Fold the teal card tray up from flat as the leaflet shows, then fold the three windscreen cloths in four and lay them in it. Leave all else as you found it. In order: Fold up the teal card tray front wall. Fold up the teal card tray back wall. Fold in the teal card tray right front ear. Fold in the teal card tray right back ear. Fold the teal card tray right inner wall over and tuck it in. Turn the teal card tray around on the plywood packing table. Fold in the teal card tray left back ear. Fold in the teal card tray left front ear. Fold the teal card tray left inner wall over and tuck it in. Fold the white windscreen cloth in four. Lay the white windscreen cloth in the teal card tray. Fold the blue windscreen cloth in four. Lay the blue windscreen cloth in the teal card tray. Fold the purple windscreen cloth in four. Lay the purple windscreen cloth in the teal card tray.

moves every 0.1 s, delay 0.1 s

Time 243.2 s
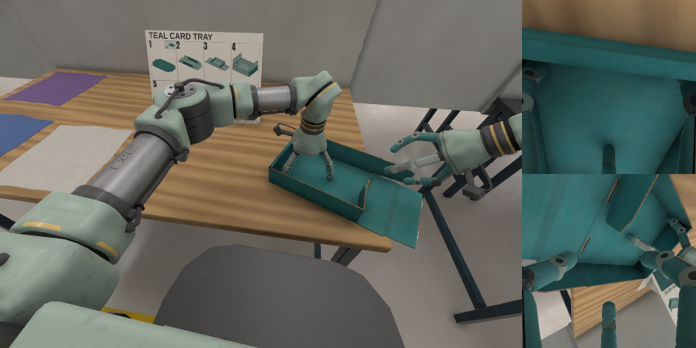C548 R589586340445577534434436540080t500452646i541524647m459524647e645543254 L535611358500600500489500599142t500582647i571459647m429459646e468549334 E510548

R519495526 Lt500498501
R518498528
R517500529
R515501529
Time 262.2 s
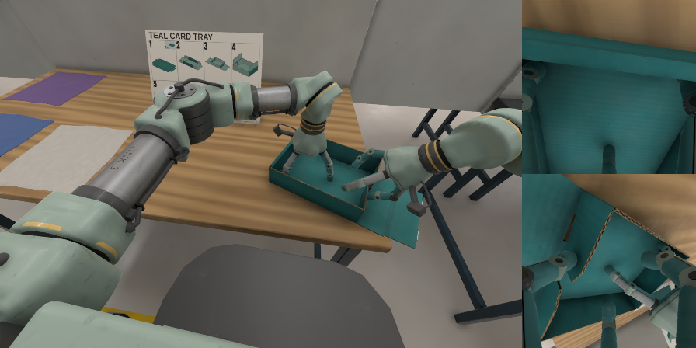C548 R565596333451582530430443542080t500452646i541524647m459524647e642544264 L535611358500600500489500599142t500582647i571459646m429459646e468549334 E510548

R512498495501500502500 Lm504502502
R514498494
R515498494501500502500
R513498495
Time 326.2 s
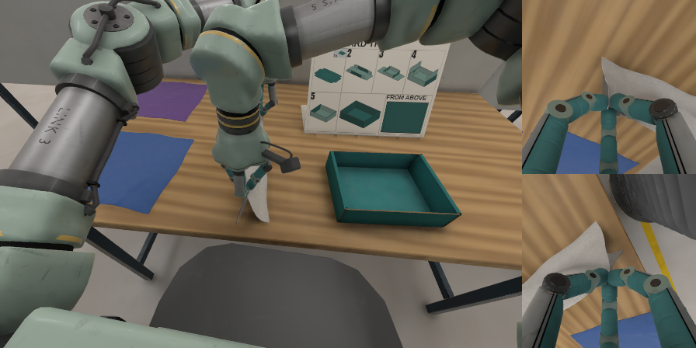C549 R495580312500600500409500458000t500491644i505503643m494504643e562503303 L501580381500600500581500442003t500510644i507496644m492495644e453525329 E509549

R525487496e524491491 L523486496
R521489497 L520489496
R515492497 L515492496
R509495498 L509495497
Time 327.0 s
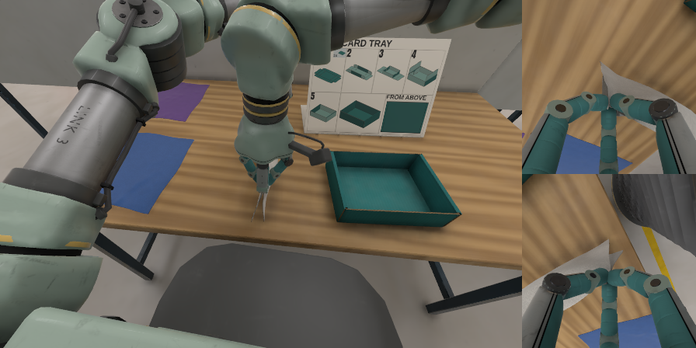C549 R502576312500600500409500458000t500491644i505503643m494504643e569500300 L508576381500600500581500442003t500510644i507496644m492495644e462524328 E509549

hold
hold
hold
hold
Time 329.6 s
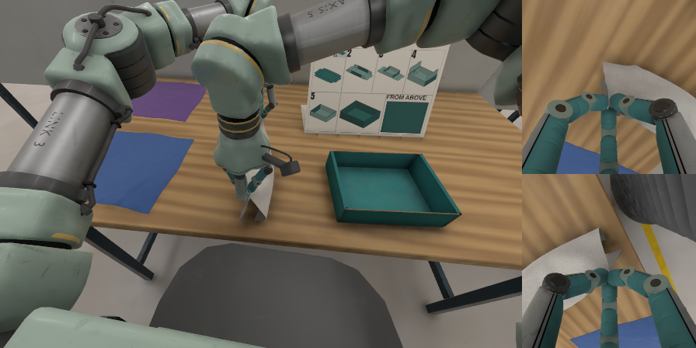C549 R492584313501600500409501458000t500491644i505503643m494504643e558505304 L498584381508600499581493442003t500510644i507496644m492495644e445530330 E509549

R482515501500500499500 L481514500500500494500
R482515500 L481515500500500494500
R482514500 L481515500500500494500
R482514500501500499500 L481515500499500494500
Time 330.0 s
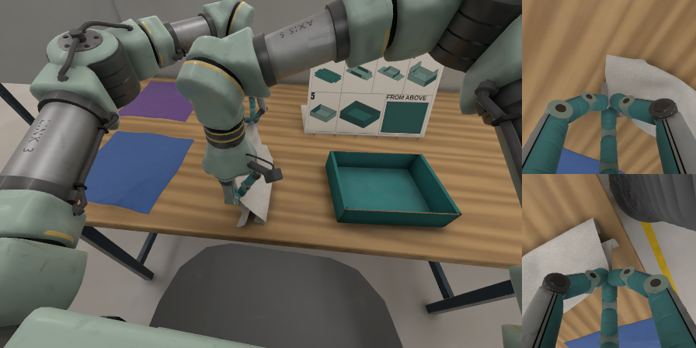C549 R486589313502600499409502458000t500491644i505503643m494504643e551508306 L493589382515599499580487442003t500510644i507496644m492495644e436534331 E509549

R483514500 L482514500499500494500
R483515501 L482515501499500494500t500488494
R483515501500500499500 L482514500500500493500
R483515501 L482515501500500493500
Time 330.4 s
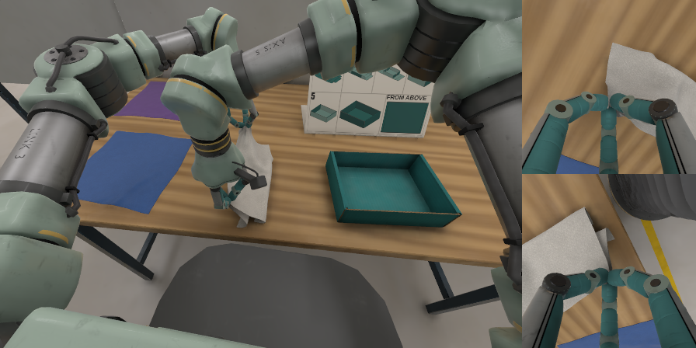C549 R481594314503600500409503458000t500491644i505503643m494504643e545511307 L488594382521598498579482442003t500510644i507496644m492495644e429539330 E509549

R483515500 L481515500500500493500m514509491
R483515500 L482515500499500494500
R483515500500500499500 L482515500499500494500
R483515501 L483515500499500494500
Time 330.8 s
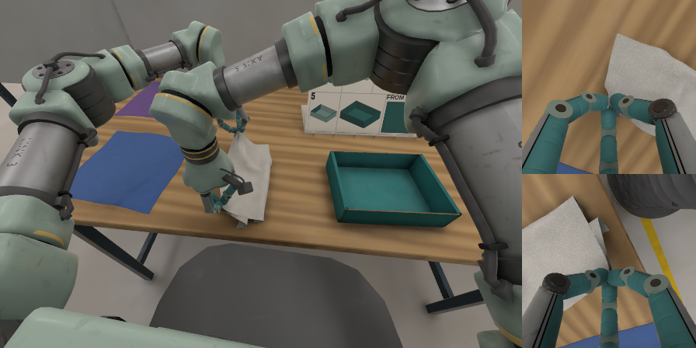C549 R476599314504600499409503458000t500491644i505503643m494504643e539515308 L482599383528596497578476442002t500510645i507496644m492495644e422544329 E509549

R483516500 L483516500500500494500
R483516500 L483516501500500494500
R484516500 L483516500500499494500
R484516500500500499500 L484516500499500494500
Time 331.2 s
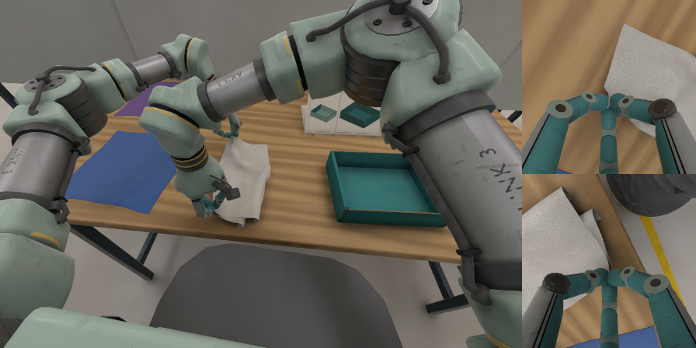C549 R471604315505600499409504458000t500491644i505503643m494504643e533519308 L477604383534594497576471442002t500510645i507496644m492495644e416548327 E509549

R485517501 L484516500499500494500
R485517500 L485516500500500495500
R487516501 L485516500500500495500
R489513500 L488513500500500496500
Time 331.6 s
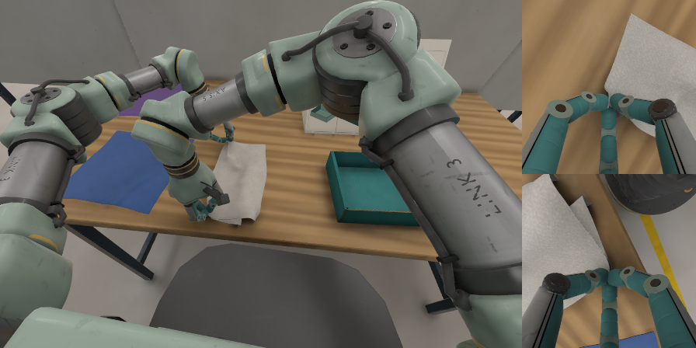C549 R466609315506600499409505458000t500491644i505503643m494504643e527524308 L472609384539592496574466443002t500510645i507496644m492495644e412553326 E509549

R492509500 L491509499500500497500
L495505499
hold
hold
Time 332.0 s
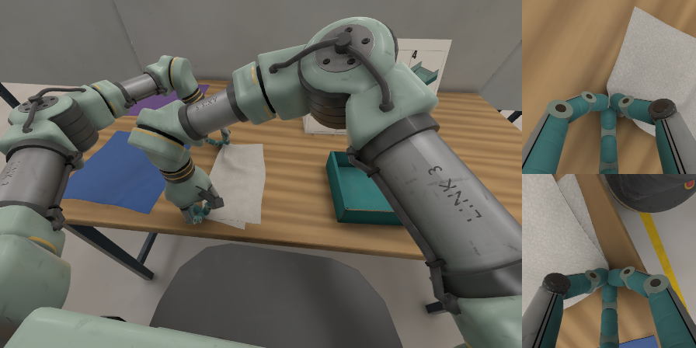C549 R464612316506600499409505458000t500491644i505503643m494504643e525526308 L470612384542591496573464443002t500510645i507496644m492495644e410555325 E509549

hold
hold
hold
L501498499
R501499498 L502498499
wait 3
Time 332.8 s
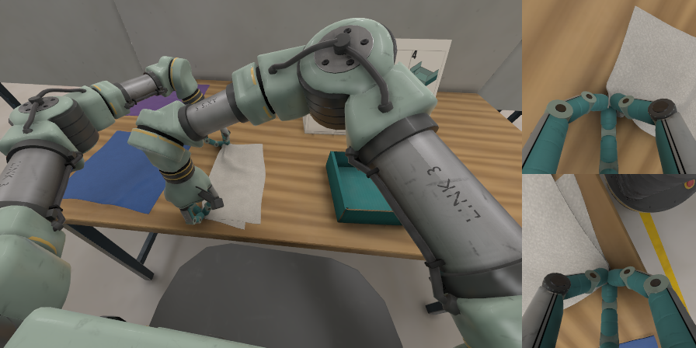C549 R464612315506600499409505458000t500491644i505503643m494504643e525526308 L470612384542591496573464443002t500510645i507496644m492495644e411555325 E509549

hold
R501499499500500499500t500508495i490494493m511493492 Lt500491495i488507492m511507493
Rt500495500i503502500m498500499 Lt500504499i501499498m499500498
Rt500481502i518510503m483509502 Lt500518501i516491502m485492502
Rt500477503i523514504m478512503 Lt500522502i521488503m480488503
Rt500481502 Lt500519503i520489504m481489504
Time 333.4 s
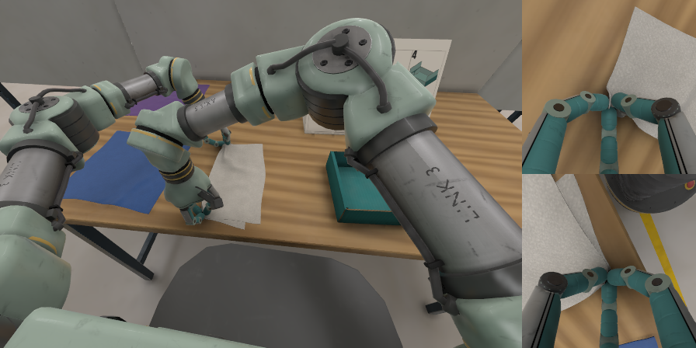C549 R464612315507600499409506458017t500481645i513507644m486508644e524526308 L470612384542591496573464443019t500520645i514492644m486492644e411555325 E509549

Rm489506502 Lt500509501i511494502m489494502
hold
Lm494497501
Lm494496501
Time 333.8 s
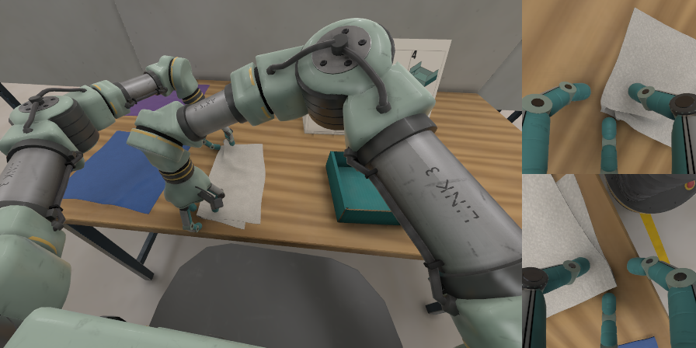C549 R464612316507600499409506458050t500467646i528516647m471516647e524526308 L470612384542591496573464443048t500533647i528484647m474485645e411555325 E509549

Lm493496502
Lm493495502
Lm493495502
R500498498 L499499499m493495502
R499496496 L496499501m492495502
R498494493 L491496502m492494502
R497490491500500501500 L487493504500499501500
R498486492 L485489504500497504500m493494502
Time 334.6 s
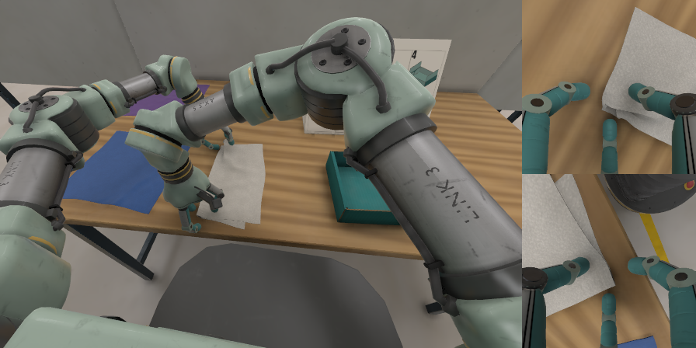C549 R463611315507600499409506458050t500467646i528516647m471516647e524525308 L469611385542591496573464443050t500533647i528484647m471484646e410555325 E509549

R499482494501500502500 L485485503499496507500m495495502
R501479497501500503500 L488480502499494510500m499498501
R502477498501500504500 L490476500499494512500m504503499
R503476499500501504500 L492473500499493512500m506504499
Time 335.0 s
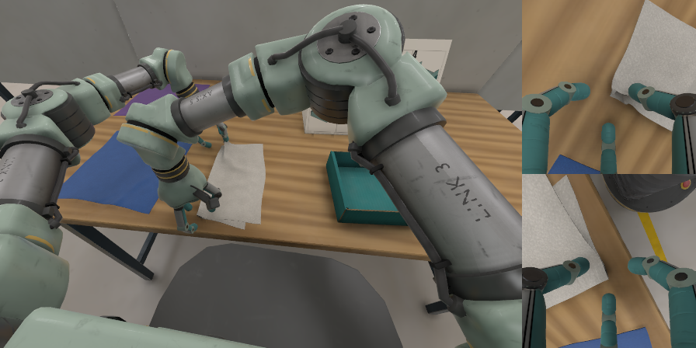C549 R463607313505600500409504458050t500467646i528516647m471516647e526522307 L464608386536593497578468446055t500533647i528484647m466479648e411550325 E509549

R503474499500501504500 L494472499499493512500m505504499
R504476498 L496473499499494511500
R503480498500500502500 L498477498499495509500
R503485498 L500483498
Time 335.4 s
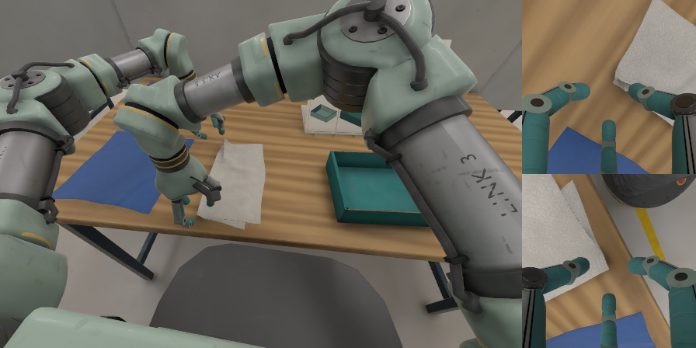C549 R463600313501600500409501459050t500467646i528516647m471516647e529518307 L462600386525597498585477452050t500533647i528484647m471483647e413543326 E509549

hold
hold
hold
hold
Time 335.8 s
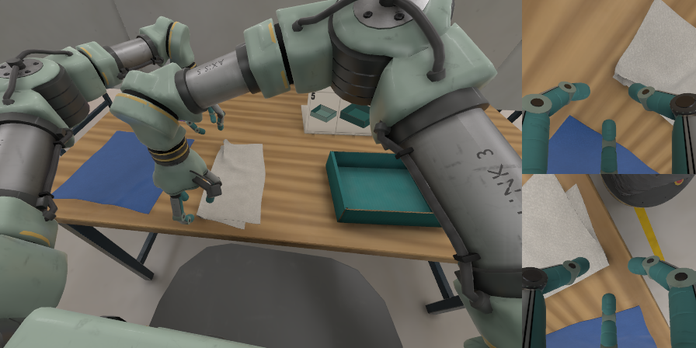C549 R463597313501600500409500459050t500467646i528516647m471516647e530517306 L461597386521598498586480454050t500533647i528484647m471483647e414541326 E509549

R505499500500501501500t500504500i496498500m504498500e505504503 L505498497500499501500t500496500i496502500m504503500
R511499501501503501500e511504505 L511498495500498502500t500495500m505503500
R520500503500506501500t500504500m504498500 L522499493500495503500t500498500i499501500m501501500
R529500505500509500500t500503499i495497498m506497498 L531499491500493504500t500495499i493504498m507504498
R535501507500511500500t500501500i499499500m501499500 L539500489500490504500t500499500i499501500m502501500
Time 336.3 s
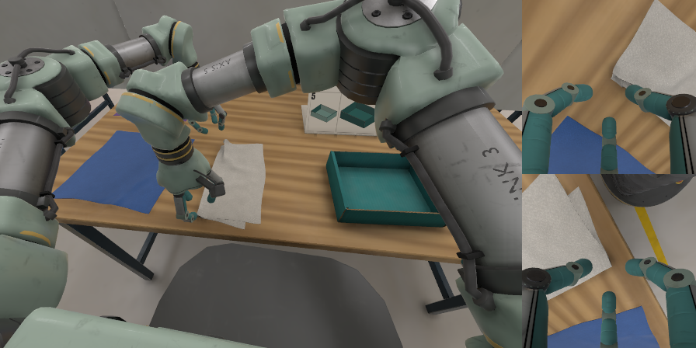C549 R467597314500600500408500462042t500471646i525515647m475514647e535517308 L465597385520598498588482456043t500529646i526485647m474486647e417540327 E509549

R539502507500512500500t500505499i494496498m507496498 L541501488499489505500t500495499i493504498m507504498
R539503506500513500500t500500501i501501501m498501501 L542503488499488505500t500501501i501499501m498499501
R539504506500513500500i502501501 L541504488499489505500
R537505505500513500500 L540505489499489505500i503498501m497498501
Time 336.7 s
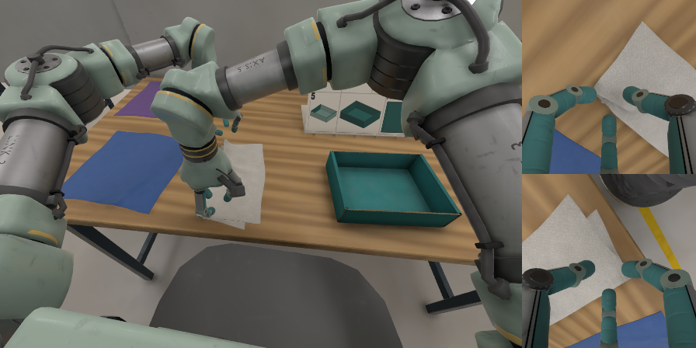C549 R478598316500600500404500474035t500473646i522513646m478512646e545516310 L477598382515599499593486467035t500527646i522488646m478488646e423540329 E509549

R536506505500513500500 L538506490499489505500
R534507503500513500500 L537507491499488506500
R534509503500513499500 L536508492499488506500
R532511502500513499500 L535509492500488506500
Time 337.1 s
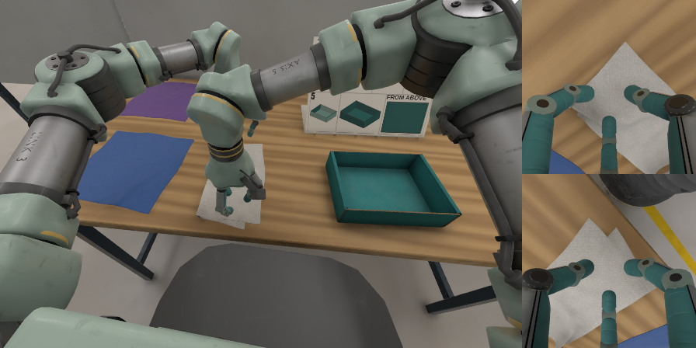C549 R488600318500600500401500487040t500472647i524514647m476514647e555517310 L487600380509600499597491478039t500528647i524486647m476486647e433540331 E509549

R531513501500512500500 L534511493500488505500
R529517500500511500500 L531516493500488505500
R527520499500509500500 L528520494500488505500
R521519499500507500500 L523520495500490504500
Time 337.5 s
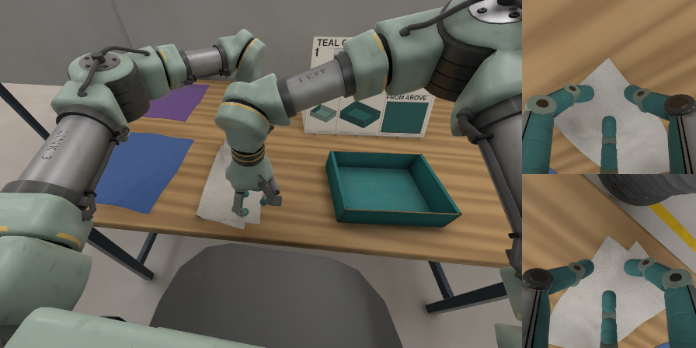C549 R497605318500600500400500500040t500472647i524514647m476514647e562519311 L497604378504600500599496490040t500528647i524486647m476486647e443542332 E509549

R515515499500505500500 L516516497500492503500
R509509499 L510510498
hold
hold
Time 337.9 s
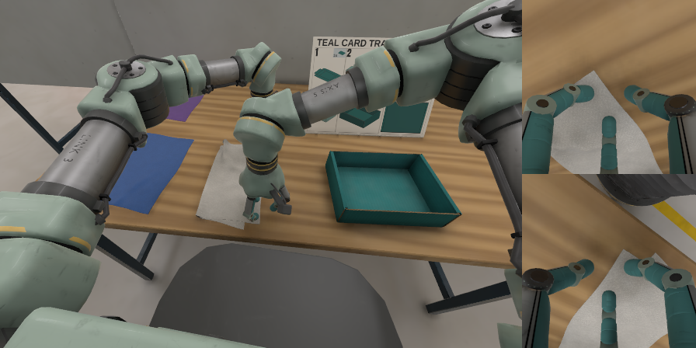C549 R501610319500600500400500505040t500472647i524514647m476514647e565522311 L502610377500600500600500499040t500528647i524486647m476486647e447545333 E509549

L500499498
hold
hold
R500500499 L500500499
R500502499 L500502499
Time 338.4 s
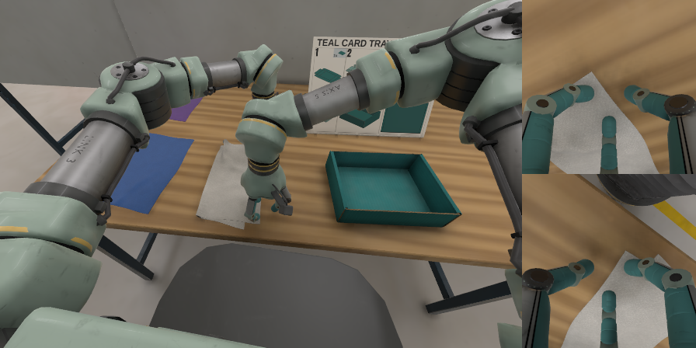C549 R502610319500600500400500505040t500472647i524514647m476514647e565522311 L502610377500600500600500499040t500528647i524486647m476486647e447545333 E509549

R499505500 L500504499
R499507500 L501507498
R498509500 L501508498
R498509500 L501509498
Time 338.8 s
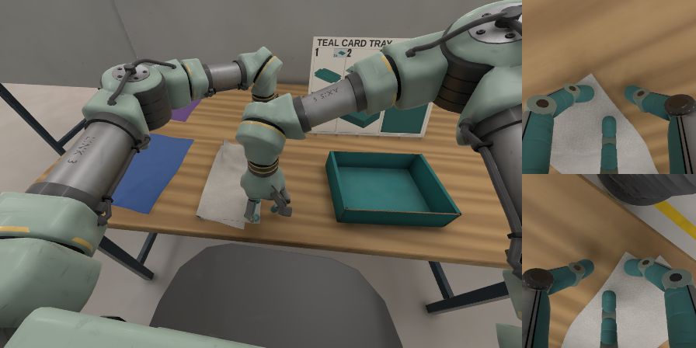C549 R501612319500600500400500505040t500472647i524514647m476514647e565523312 L502612377501600500600499499040t500528647i524486647m476486647e448546333 E509549

R499508500 L500508499
R499506500 L500506499
L500503499
hold
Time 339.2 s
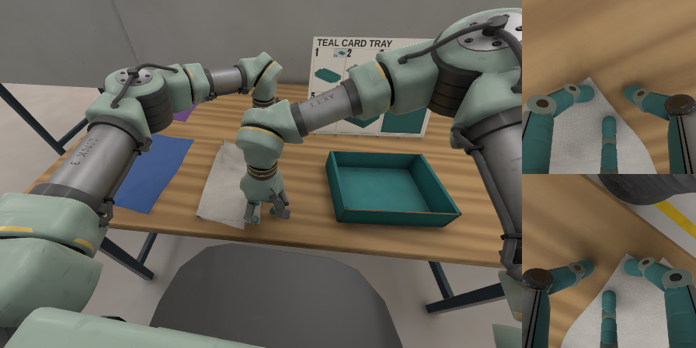C549 R501614319500600500400500505040t500472647i524514647m476514646e564525313 L502614377501600500600499499039t500528647i524486647m476486647e448547333 E509549

hold
R500502501t500506500i496498500m504498500 L499502498t500494500i496502500m504502500
R499502502 L499502496
R499502503t500506500i496498500m504498500 L498502495t500494500i496502500m504502500
R498502502t500506500i496498500m504498500 L498502495t500494499i496502500m504502500
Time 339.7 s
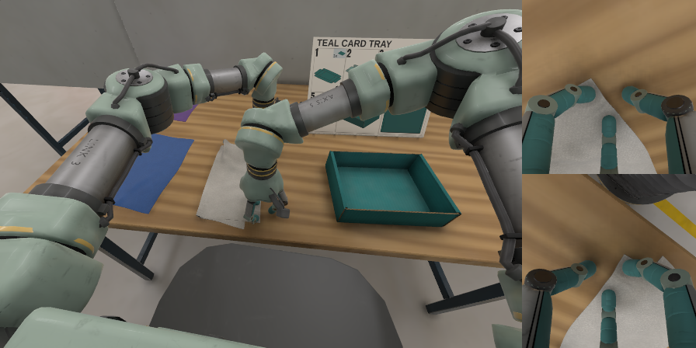C549 R501614320499600500400499505032t500477647i521512646m479512646e564525313 L502614377500600500600500499032t500523647i521488646m479488646e447547333 E509549

R498502503t500505500i496499501m504498501 L497502495t500494499i496502500m504502500
R498502503t500505500i496499501 L497502495t500494500m503502501
R498502503t500505500i496498501m504498501 L497502494t500496500i497502500m503502500
R499503503t500505500i496498500m504498500 L497502494t500496501i497501501m503502501
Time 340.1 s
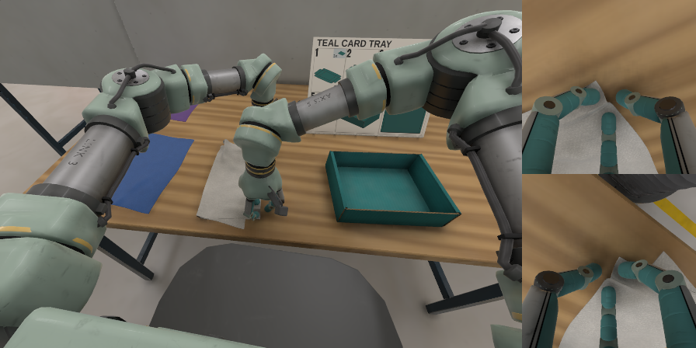C549 R500614321500600500400500505021t500483647i517509646m483509646e563525313 L501614376500600500600500499021t500516647i517490646m483490646e446547333 E509549

R499503503t500505500i496498500m504498500 L497502494t500495500i497501501m503502501
R499503503t500506500i496498500m504498500 L497502494t500495500i497501501m503502501
R498503503t500505500i496499501m504499501 L497503494t500494500i496502501m503502501
R498503503t500505500i496499501m504498501 L497503495t500495500m503502501
